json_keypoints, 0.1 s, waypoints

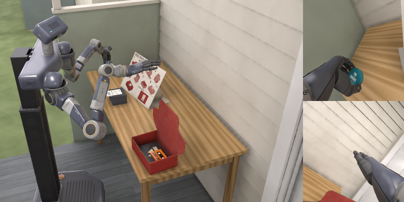R 557 -168 1262, 62 17 -76, 74 20 65, 30, tips 55 104 74, 27 144 97, 4 154 102, -18 145 98, -39 121 87. L 321 727 947, 5 3 -100, -41 -91 -5, 50, tips 15 -14 124, 21 -79 125, 3 -80 126, -12 -71 121, -27 -74 109. Base. Camera 410 -1743 2085, 9 85 -52, 99 -11 0
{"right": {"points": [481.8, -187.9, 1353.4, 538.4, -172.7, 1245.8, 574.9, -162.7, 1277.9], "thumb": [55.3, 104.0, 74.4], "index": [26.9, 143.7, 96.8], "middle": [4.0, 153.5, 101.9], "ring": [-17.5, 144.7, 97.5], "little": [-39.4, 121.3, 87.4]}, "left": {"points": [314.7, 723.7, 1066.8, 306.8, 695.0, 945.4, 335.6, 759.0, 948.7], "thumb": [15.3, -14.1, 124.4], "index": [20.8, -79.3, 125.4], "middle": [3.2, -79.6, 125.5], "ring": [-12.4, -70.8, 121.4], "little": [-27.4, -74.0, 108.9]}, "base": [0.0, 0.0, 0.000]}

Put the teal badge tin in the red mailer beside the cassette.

{"right": {"points": [482.6, -187.8, 1353.7, 538.8, -172.0, 1246.0, 575.1, -162.6, 1277.5], "thumb": [55.3, 104.3, 74.3], "index": [26.9, 143.3, 96.2], "middle": [4.4, 153.1, 101.6], "ring": [-17.3, 144.3, 97.2], "little": [-40.2, 124.3, 83.4]}, "left": {"points": [320.7, 694.0, 1083.2, 316.2, 672.7, 961.9, 343.1, 721.2, 965.2], "thumb": [16.6, -44.4, 117.4], "index": [20.0, -61.4, 122.4], "middle": [4.1, -66.6, 122.5], "ring": [-12.7, -69.9, 121.6], "little": [-27.4, -73.9, 108.9]}, "base": [0.0, -0.4, 0.000]}
